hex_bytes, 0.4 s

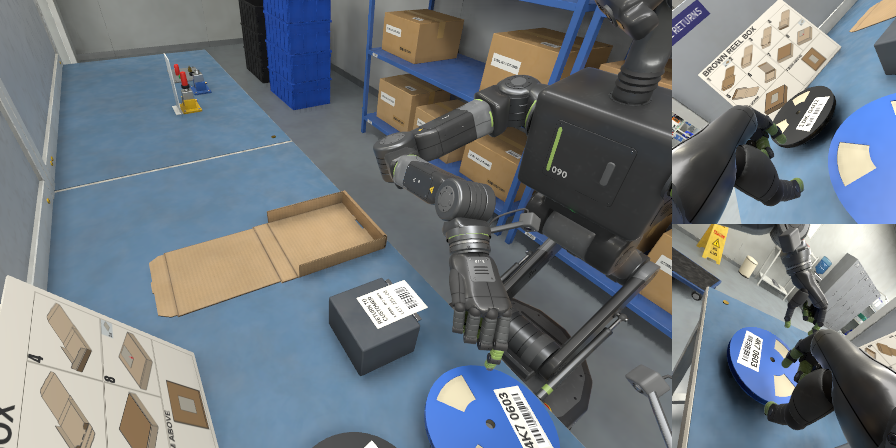R 227 495 331, 0 94 -34, 1 -34 -94, 32, tips 15 14 124, 15 79 125, 6 44 75, -10 40 66, -21 39 60. L 192 497 121, -34 94 -1, 94 34 0, 32, tips 15 -14 124, 15 -79 126, 6 -44 74, -10 -40 66, -22 -39 60. Base. Camera 1386, 1 62 78, 100 -2 0

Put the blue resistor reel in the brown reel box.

7FB8A29D6800800800AA680080080080080080080080080080080080080080080092E88A960800800800A94800800800800800800800800800800800800800800800800800800
